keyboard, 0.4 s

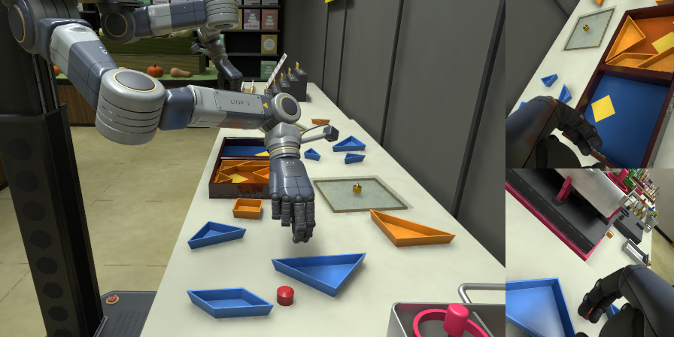R 89 357 591, 2 99 -10, 13 -11 -99, 17, tips 15 31 124, 23 62 125, 6 63 125, -10 41 66, -21 39 60. L -90 245 1338, -7 100 5, -81 -9 58, 14, tips 15 -32 125, 24 -61 126, 6 -62 125, -10 -40 66, -22 -39 60. Base. Camera 445, 0 36 93, 100 -1 0

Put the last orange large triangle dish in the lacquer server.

R> d2 f1 w1 L> d2 f1 x1 B 62 23 -0.1
